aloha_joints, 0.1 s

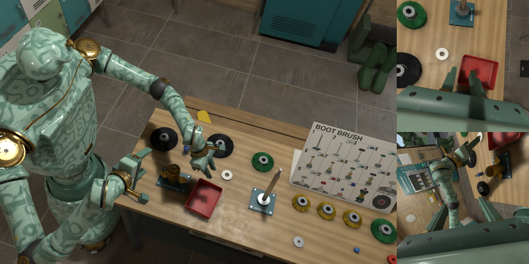R joints 65 45 -31 117 127 -85 -85, 470 -98 1118, 14 86 -50, -8 -49 -87, 72. L joints 77 9 -62 68 73 -100 -108, 666 52 908, 43 -6 -90, -14 -99 0, 30. Torso joints 280. Base. Camera 735 -535 1994, -13 56 -82, 95 31 6
[1.346, 0.162, -1.081, 1.192, 1.280, -1.741, -1.887, 0.27, 1.137, 0.777, -0.549, 2.038, 2.211, -1.490, -1.486, 0.65, 0.280, 0.000, 0.000, 0.000]

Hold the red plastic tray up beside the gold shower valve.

[1.358, 0.179, -1.073, 1.251, 1.293, -1.783, -1.847, 0.27, 1.166, 0.797, -0.549, 2.071, 2.218, -1.478, -1.467, 0.65, 0.256, 0.000, 0.000, 0.000]
